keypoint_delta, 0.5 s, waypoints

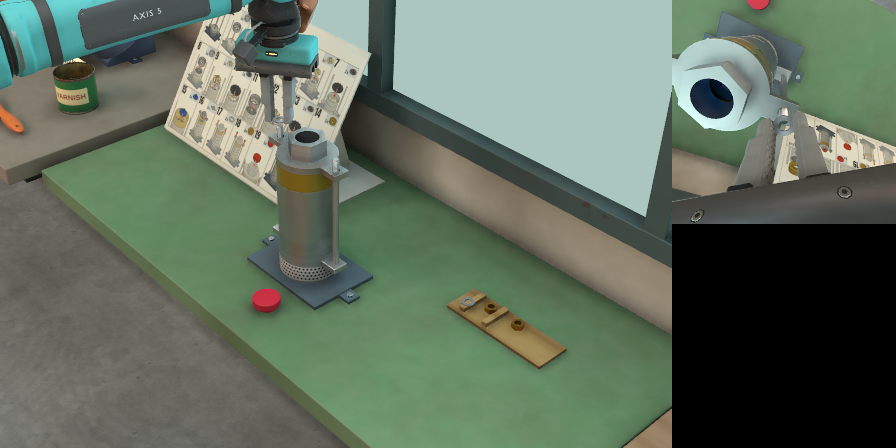R -84 726 1338, 0 100 0, -97 0 24, 18. Camera 1779, 0 57 82, 100 0 0

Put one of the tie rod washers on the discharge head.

R500508500495501501506501499
